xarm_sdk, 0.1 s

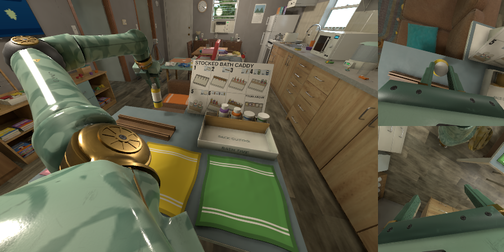R 400 -286 239, 0 0 -100, 0 100 0, 110. L 295 738 182, 27 30 -91, 76 -65 1, 31. Base. Head 62 38. Camera 141 77 434, 37 70 -61, 88 -47 0
right.set_servo_cartesian([400.1, -285.7, 238.5, -179.9, -0.1, -180.0])
right.set_gripper_position(850)
left.set_servo_cartesian([295.3, 738.4, 181.7, 179.5, -24.0, 49.5])
left.set_gripper_position(242)
base.move(0.0, 0.0, 0.0)
head.move(62.1, 37.9)

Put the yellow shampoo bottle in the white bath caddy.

right.set_servo_cartesian([400.2, -286.1, 238.4, -180.0, -0.1, -180.0])
left.set_servo_cartesian([314.3, 720.8, 192.2, 179.6, -24.4, 46.4])
left.set_gripper_position(157)
base.move(0.1, -0.1, 0.0)
head.move(62.0, 37.9)
